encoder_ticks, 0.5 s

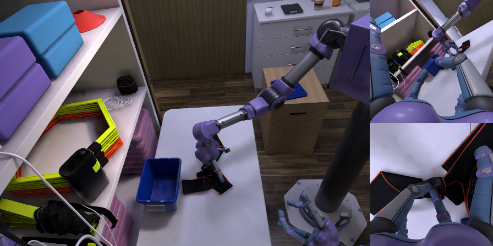R joints 36 13 57 50 -119 42, 659 -396 23, -5 0 -100, 99 -15 -5, 0, tips 0 -12 182, 129 0 169, 0 6 182, -129 0 169. L joints 21 8 66 138 -101 27, 645 79 235, 17 -97 15, -98 -18 0, 34, tips 0 27 179, 145 0 159, 0 -26 179, -145 0 159. Camera 1078 303 1140, -30 -66 -69, -83 54 -15
2453,2196,2695,2622,699,2525,0,0,-12,182,129,0,169,0,6,182,-129,0,169,2288,2141,2799,3619,901,2358,34,0,27,179,145,0,159,0,-26,179,-145,0,159

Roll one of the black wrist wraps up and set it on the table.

2447,2203,2736,2662,644,2561,0,0,15,164,116,0,176,0,-29,158,-116,0,176,2288,2142,2799,3619,901,2358,34,0,27,179,147,0,157,0,-27,179,-147,0,157
